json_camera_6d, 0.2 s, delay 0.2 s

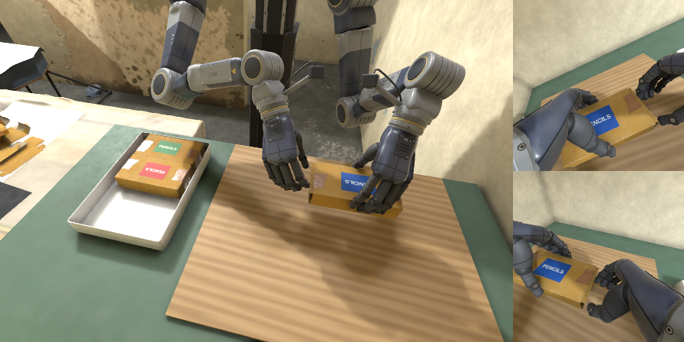R 104 5 557, 49 63 60, -20 75 -63, 42, tips 15 18 124, 21 75 126, 4 75 125, -12 76 121, -28 78 109. L 210 30 530, -30 56 77, 21 -75 63, 86, tips 15 5 125, 21 -96 126, 4 -97 126, -13 -96 121, -28 -101 104. Base. Camera 547, 3 -68 -74
{"right": {"position": [0.104, 0.005, 0.557], "rotation": [0.847, -0.192, -0.496, -0.200, 0.749, -0.632], "gripper": 0.042, "thumb": [0.015, 0.018, 0.124], "index": [0.021, 0.075, 0.126], "middle": [0.004, 0.075, 0.125], "ring": [-0.012, 0.076, 0.121], "little": [-0.028, 0.078, 0.109]}, "left": {"position": [0.210, 0.030, 0.530], "rotation": [-0.929, -0.351, -0.112, 0.208, -0.751, 0.627], "gripper": 0.086, "thumb": [0.015, 0.005, 0.125], "index": [0.021, -0.096, 0.126], "middle": [0.004, -0.097, 0.126], "ring": [-0.013, -0.096, 0.121], "little": [-0.028, -0.101, 0.104]}, "base": [0.000, 0.000, 0.000]}

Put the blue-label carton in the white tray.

{"right": {"position": [0.111, 0.006, 0.556], "rotation": [0.859, -0.174, -0.482, -0.203, 0.748, -0.632], "gripper": 0.042, "thumb": [0.015, 0.018, 0.125], "index": [0.021, 0.075, 0.126], "middle": [0.004, 0.075, 0.125], "ring": [-0.013, 0.075, 0.121], "little": [-0.028, 0.078, 0.109]}, "left": {"position": [0.210, 0.030, 0.529], "rotation": [-0.929, -0.352, -0.114, 0.208, -0.751, 0.627], "gripper": 0.071, "thumb": [0.015, -0.010, 0.127], "index": [0.020, -0.084, 0.127], "middle": [0.004, -0.094, 0.126], "ring": [-0.013, -0.094, 0.122], "little": [-0.028, -0.099, 0.105]}, "base": [0.000, 0.000, 0.000]}
